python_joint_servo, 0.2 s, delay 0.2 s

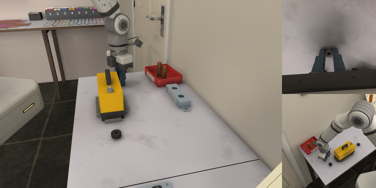R joints -51 38 112 0 31 0, 374 381 833, 0 -1 -100, 77 -63 0, 16. Torso joints 493. Base. Camera 605 -312 1182, -18 86 -49, 98 20 -1
arm.servo_j([-0.883, 0.660, 1.948, -0.008, 0.541, 0.005])
arm.gripper.move(0.016)
torso.move(0.493)
base.move(0.000, 0.000, 0.000)

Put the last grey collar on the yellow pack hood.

arm.servo_j([-0.872, 0.558, 1.972, -0.007, 0.618, -0.007])
arm.gripper.move(0.000)
